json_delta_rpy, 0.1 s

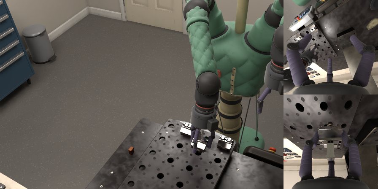R 723 110 108, 27 0 -96, -48 87 -14, 61. L 620 311 298, 0 0 -100, 0 100 0, 102. Camera 1416 404 1024, -60 -45 -66, -52 85 -10

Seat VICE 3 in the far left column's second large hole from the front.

{"right": {"position": {"x": -7.0, "y": 12.6, "z": -6.5}, "grip": 0.50}}
